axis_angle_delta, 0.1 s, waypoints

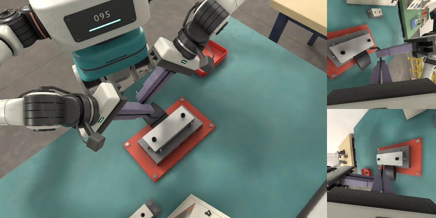R 450 -1 132, -7 70 -71, 0 -71 -71, 5. L 411 7 140, 0 -72 -69, -1 -69 72, 6. Base. Camera 750 -60 655, -47 17 -87, 43 90 -6

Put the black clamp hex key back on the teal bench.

right position: 0.0 0.1 0.0; rotation: -0.34 0.57 0.75 0.6; gripper: 2.6
left position: 0.0 0.0 0.0; rotation: -0.29 -0.83 -0.48 0.2; gripper: 0.0
base: 0.0 0.0 0.0
